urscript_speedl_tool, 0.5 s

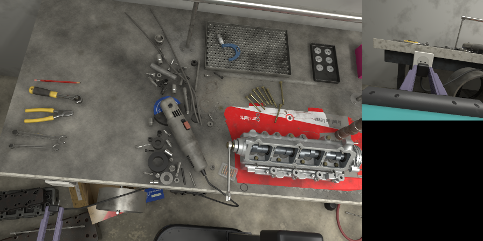R -342 1112 55, 7 0 100, 100 0 -7, 35. Camera 1941, 9 93 35, 100 -10 0

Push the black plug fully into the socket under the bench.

speedl(in_tool([0.003, 0.000, 0.028, 0.00, 0.01, 0.00]), a=5)
rq_move(205)
